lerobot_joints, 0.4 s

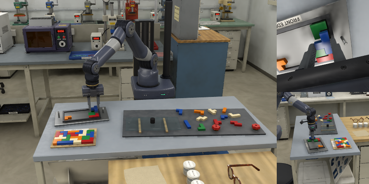R joints 39 51 61 0 68 133, 499 -357 52, 0 0 -100, -13 99 0, 35. Torso joints 424. Base. Camera 1923 -259 716, -92 9 -38, 10 99 0
{"j1.pos": 39.2, "j2.pos": 51.2, "j3.pos": 60.9, "j4.pos": 0.3, "j5.pos": 67.8, "j6.pos": 133.0, "grip.pos": 31, "t1.pos": 424.0, "forward.pos": 0.0, "left.pos": 0.0, "turn_left.pos": 0.0}

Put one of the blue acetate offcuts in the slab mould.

{"j1.pos": 39.1, "j2.pos": 51.2, "j3.pos": 61.3, "j4.pos": 0.5, "j5.pos": 67.4, "j6.pos": 133.3, "grip.pos": 27, "t1.pos": 424.0, "forward.pos": -0.1, "left.pos": 0.2, "turn_left.pos": 0.0}
